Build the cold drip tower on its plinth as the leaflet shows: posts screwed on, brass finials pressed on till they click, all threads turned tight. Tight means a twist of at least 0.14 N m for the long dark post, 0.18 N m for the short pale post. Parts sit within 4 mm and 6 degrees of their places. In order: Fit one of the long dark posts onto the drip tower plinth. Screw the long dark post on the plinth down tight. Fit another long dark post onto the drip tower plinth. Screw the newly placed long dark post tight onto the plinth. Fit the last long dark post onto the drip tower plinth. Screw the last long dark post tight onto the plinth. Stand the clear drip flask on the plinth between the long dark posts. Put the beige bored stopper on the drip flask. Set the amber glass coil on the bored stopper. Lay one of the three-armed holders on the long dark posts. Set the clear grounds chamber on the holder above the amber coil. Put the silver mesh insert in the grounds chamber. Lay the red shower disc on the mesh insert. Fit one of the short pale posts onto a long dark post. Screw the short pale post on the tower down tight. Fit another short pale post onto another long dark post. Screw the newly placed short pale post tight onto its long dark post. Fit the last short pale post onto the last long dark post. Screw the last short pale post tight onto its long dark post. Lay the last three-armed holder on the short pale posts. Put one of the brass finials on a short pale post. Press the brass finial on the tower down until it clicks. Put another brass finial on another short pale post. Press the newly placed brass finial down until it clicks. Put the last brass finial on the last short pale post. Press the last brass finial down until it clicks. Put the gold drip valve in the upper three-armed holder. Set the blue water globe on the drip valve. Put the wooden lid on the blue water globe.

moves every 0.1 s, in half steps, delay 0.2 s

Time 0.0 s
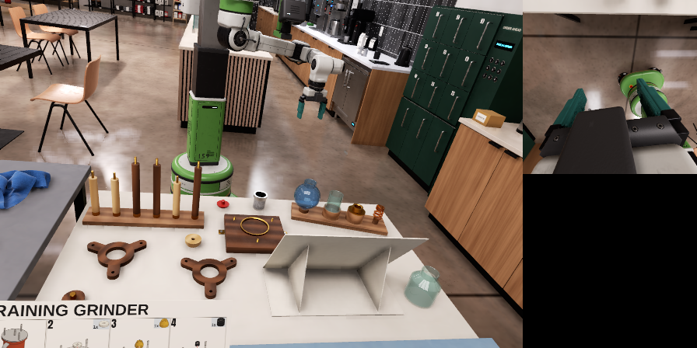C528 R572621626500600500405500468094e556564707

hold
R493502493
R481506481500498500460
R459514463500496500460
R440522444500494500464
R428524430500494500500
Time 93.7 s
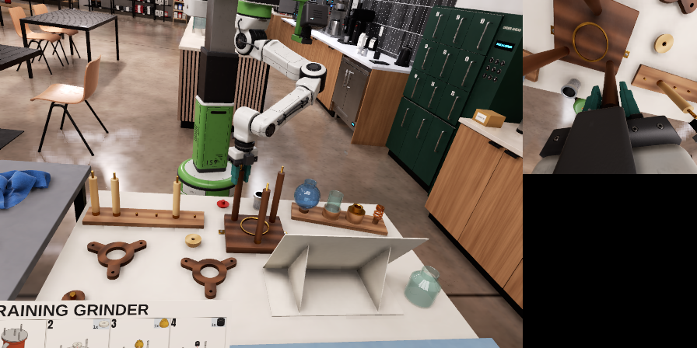C528 R502656523500600500425500434035e557568577

R500498500500390500500e500508502
R500500500500396500500
R500500500500434500500e500502500
hold
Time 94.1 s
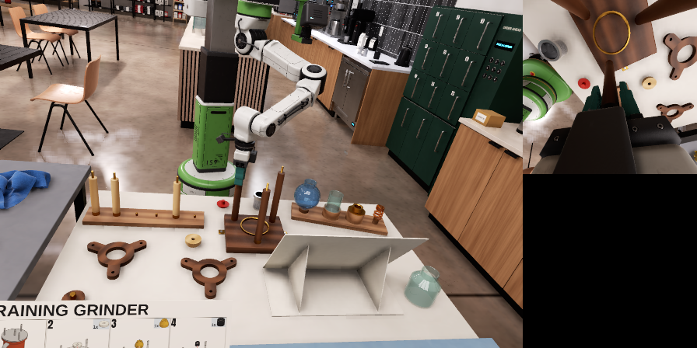C528 R502656523500600500496500400035e557569578

hold
R500500502500500500465
hold
hold
hold
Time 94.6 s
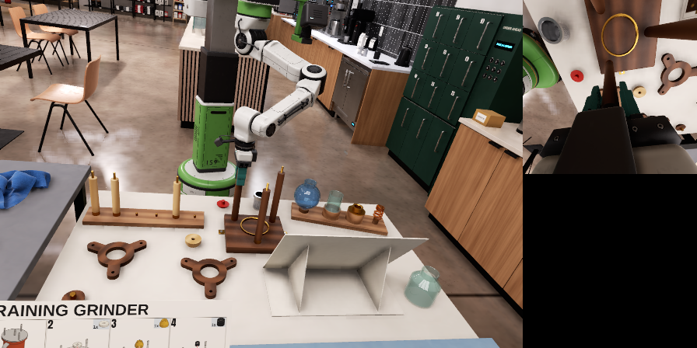C528 R502656523500600500516500401035e557570578

hold
hold
hold
hold
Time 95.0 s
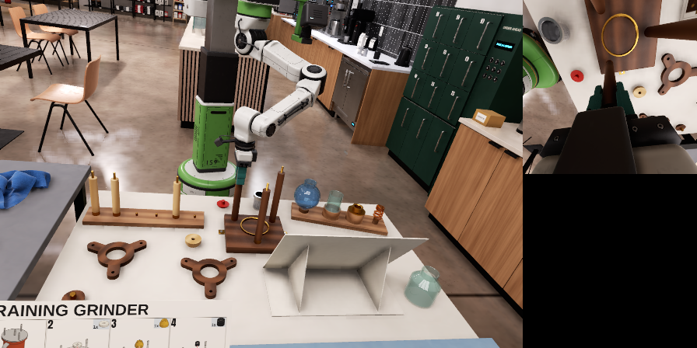C528 R502656523500600500516500401025e557570578

R500498500500546500500
R500498500500592500500e500490498
R500498500500610500500
R500498500500610500500e495490493
R500498500500610500500
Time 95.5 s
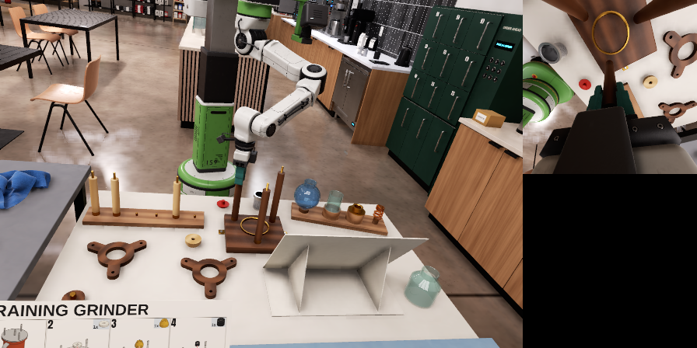C528 R502656523500600500473500404025e557569578

R500498500500610500500e497494495
R500498500500610500500
R500498500500612500500e500490498
R500500500500612500500
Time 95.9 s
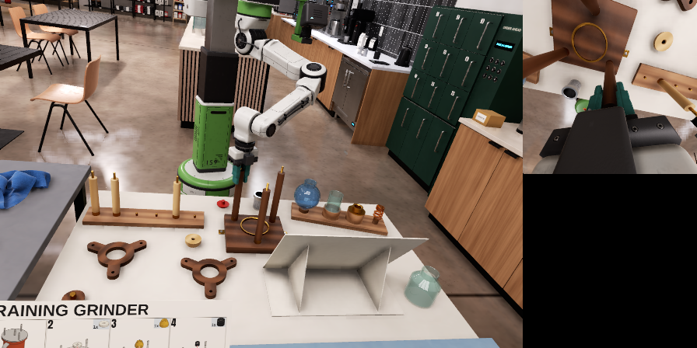C528 R502656523500600500411500454025e557568577

R500500500500610500500e497492495
R500500500500610500500
R500500500500612500500e497492495
R500500500500612500500
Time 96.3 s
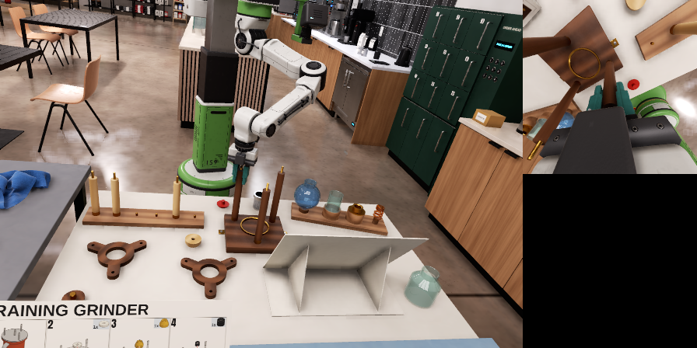C528 R502656523500600500406500533025e557566576

R500500500500610500500e497492495
R500500500498610500500
R500500500498612500500
R500500500500612500500e498496498
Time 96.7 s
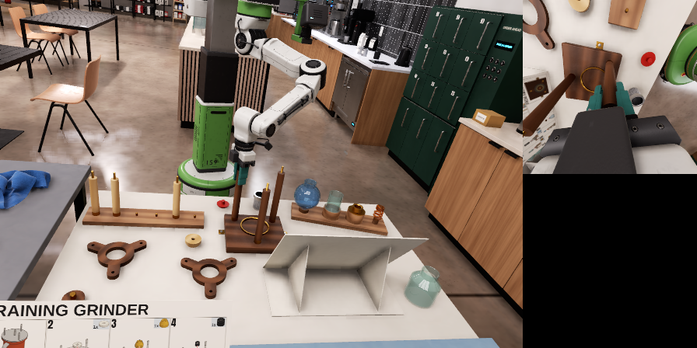C528 R502656523500600500460500592025e556565576

R500500500500610500500
R500500500500610500500e498494498
R500500500500610500500
R500500500500610500500e498494498
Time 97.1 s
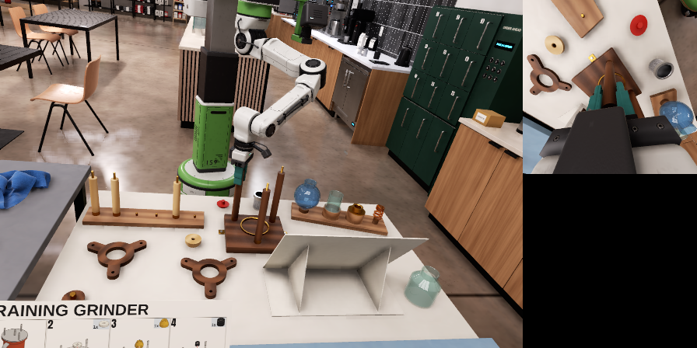C528 R502656523500600500540500591025e556564575

R500500500500612500500
R500500500500612500500e498496498
R500500500500604500510
R500500500500564500500
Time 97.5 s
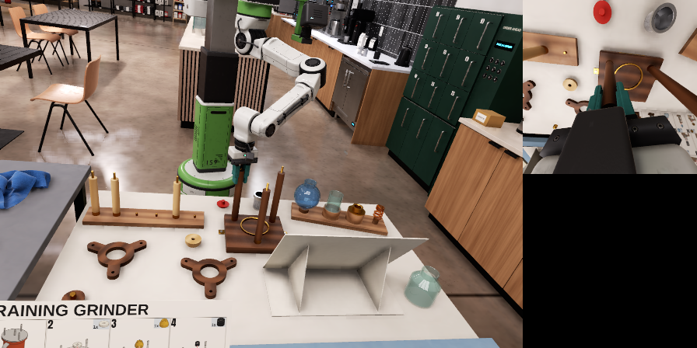C528 R502656523500600500595500532025e556563575

R500500500500524500500
hold
hold
hold
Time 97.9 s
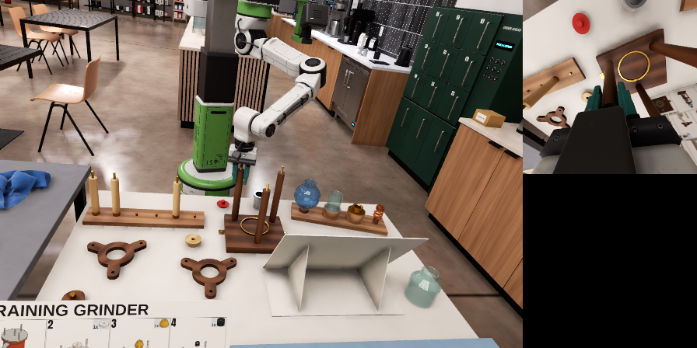C528 R502656523500600500600500493034e556563575

R500498500500492500500
R500498500500454500500e500498500
R500498500500412500500
R500500500500394500500e500500500
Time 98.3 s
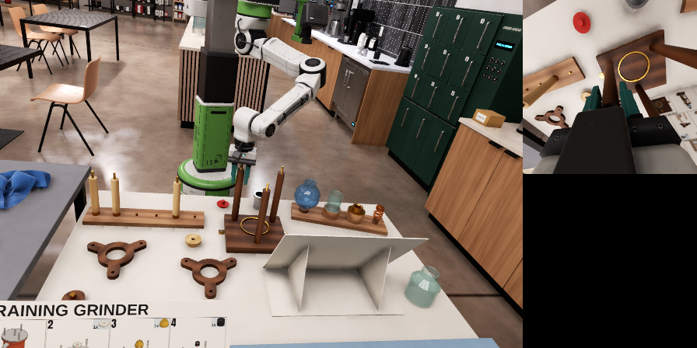C528 R502656523500600500600500500035e556563575

R500500502500390500500
R500498500500390500500e500500500
R500498500500388500500
R500498500500388500500e500502500
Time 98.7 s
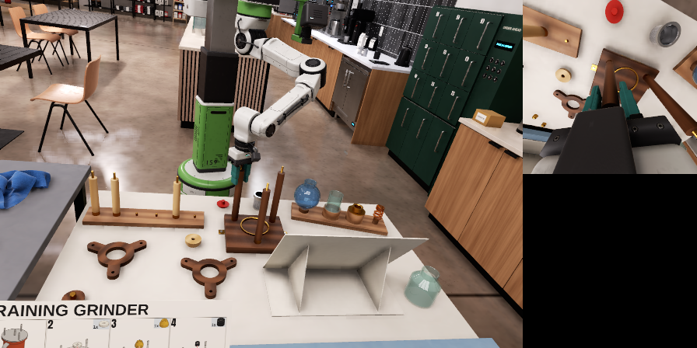C528 R502656523500600500571500570035e556564575

R500500502500390500500
R500500500500390500500e500502500
R500500500500390500500
R500498500500390500500e500500500
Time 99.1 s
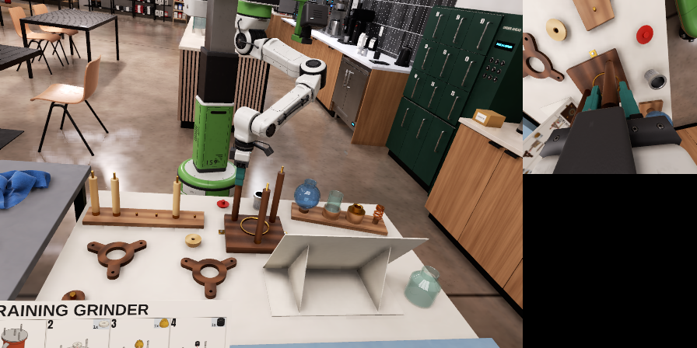C528 R502656523500600500497500600035e556564576

R498498500500390500500
R498500500500388500500
R500500500500388500500e502504502
R502498502500390500500
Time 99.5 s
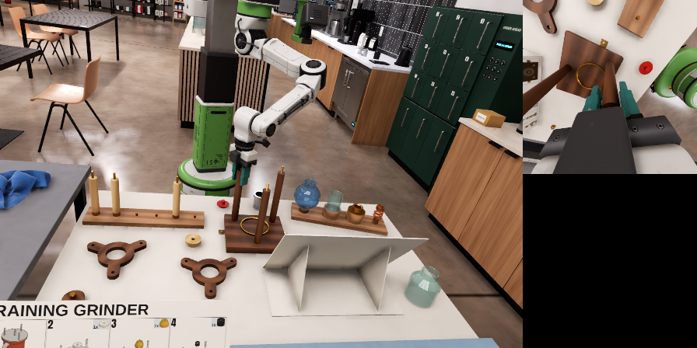C528 R502656523500600500425500566035e556565576

R500498500500390500500e502502502
R500500500500390500500
R500498500500390500500e502504502
R500500502500388500500
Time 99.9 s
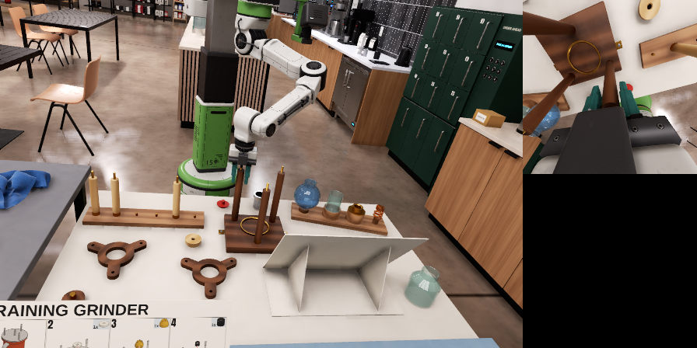C528 R502656523500600500401500490035e557566577

R500500500500388500500e500510502
R500500500500390500500e498506500
R500498500500390500500
R500498500500390502500e503508505
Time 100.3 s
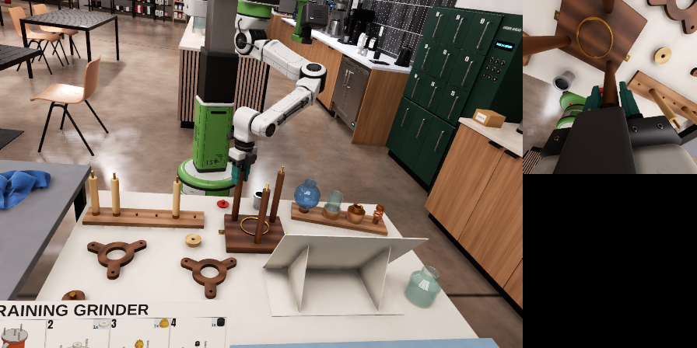C528 R502656523500600500440500420035e557568577

R500498500500396502500
R500500502500434500500
hold
hold
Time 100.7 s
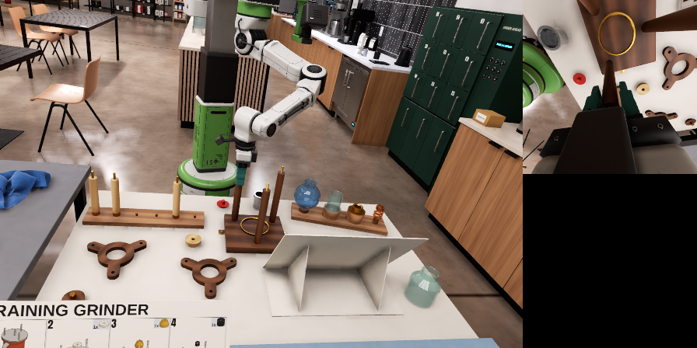C528 R502656523500600500512500401035e557569578

R500498500500500500465
hold
hold
hold
hold
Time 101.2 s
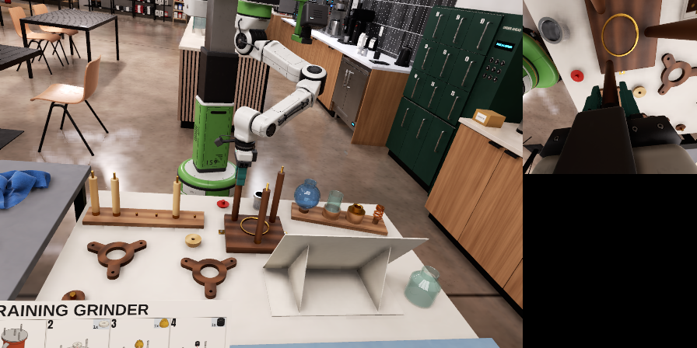C528 R502656523500600500516500401033e557570578

hold
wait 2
R500500500500546500500e497494495
R500500500500590500500
R500500500500606500500e500490498
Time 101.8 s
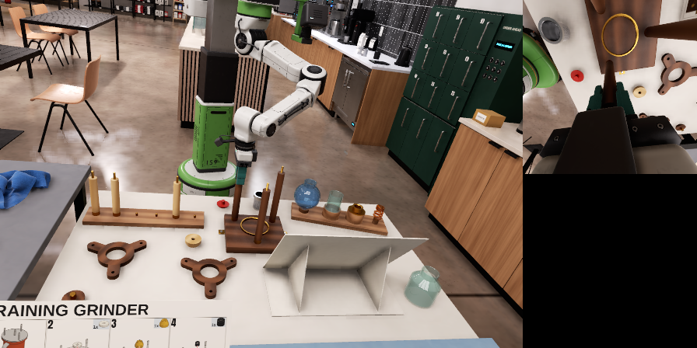C528 R502656523500600500516500401025e557570578

R500500500500608500500
R498500500500610500500e495490493
R500500500500608500500
R500500500500608500500e500490498
